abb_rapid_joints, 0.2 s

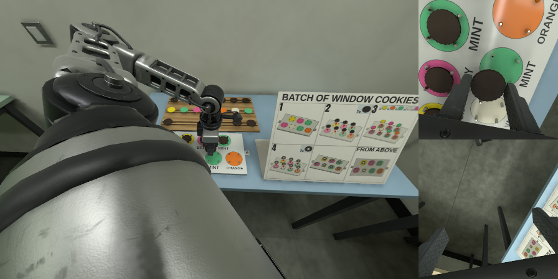R joints 111 42 -66 115 -56 115 -95, 305 -153 400, 0 0 -100, 0 100 0, 110. L joints 58 90 -86 132 -110 70 11, 268 341 60, 0 0 -100, -58 -82 0, 43. Torso joints 481. Base. Head 57 50. Camera 82 65 500, 35 54 -77, 84 -54 0
T_ROB_R: MoveAbsJ [111.3,41.6,-66.3,115.4,-56.5,115.0,-95.1], vmax, fine, tool0;
T_ROB_R: g_MoveTo 110.0;
T_ROB_L: MoveAbsJ [58.4,89.9,-86.5,132.2,-109.9,69.9,10.7], vmax, fine, tool0;
T_ROB_L: g_MoveTo 43.2;
Set_torso [480.9];
Set_base [0.0,0.0,0.0];
Set_head [57.0,50.0];

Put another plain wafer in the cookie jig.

T_ROB_L: MoveAbsJ [56.7,85.4,-87.5,132.3,-113.7,69.7,16.0], vmax, fine, tool0;
T_ROB_L: g_MoveTo 37.3;
Set_base [0.1,0.0,0.0];
Set_head [57.0,49.9];
